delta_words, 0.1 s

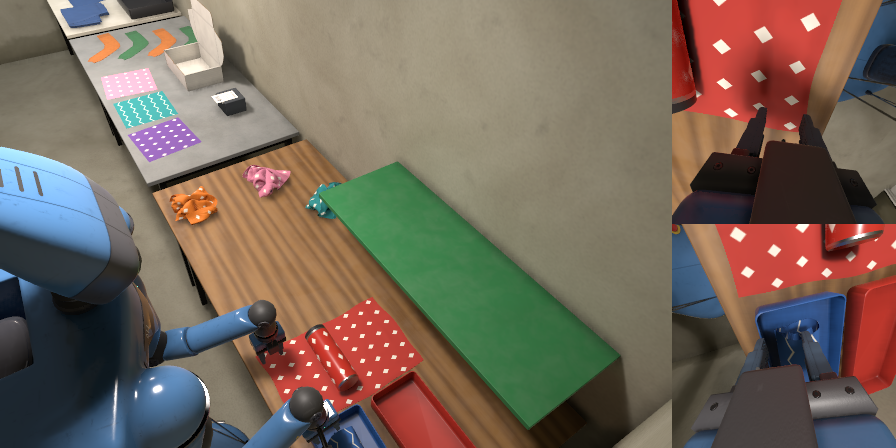R -1 1247 468, 19 98 11, 83 -22 51, 50. L -172 1313 722, 2 100 2, -85 3 -52, 48. Base. Camera 1348, 1 72 70, 100 -2 0

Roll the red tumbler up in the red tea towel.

R left 27 down 20 away 32 tipnear 1 tipleft 3 close 2 L down 2 tipaway 0 B500500500
